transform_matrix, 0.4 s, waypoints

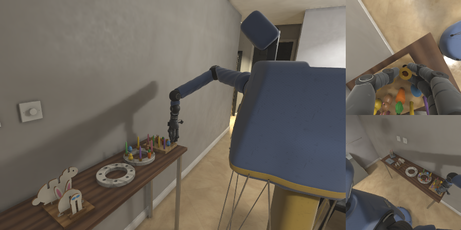R 647 -403 61, 9 -6 -99, -71 69 -10, 17, tips 0 -21 176, 15 19 178, -15 19 178. Base. Camera 138 944 659, 34 -90 -26, -93 -36 3
matrix: -0.697 -0.712 0.086 0.647 -0.717 0.695 -0.058 -0.403 -0.018 -0.102 -0.995 0.061; gripper: 0.017; thumb: 0.000 -0.021 0.176; index: 0.015 0.019 0.178; middle: -0.015 0.019 0.178
base: 0.000 0.000 0.000

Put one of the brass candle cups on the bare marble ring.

matrix: -0.697 -0.712 0.084 0.649 -0.716 0.695 -0.058 -0.390 -0.017 -0.101 -0.995 0.125; gripper: 0.001; thumb: 0.000 -0.017 0.175; index: 0.015 0.015 0.177; middle: -0.015 0.016 0.177
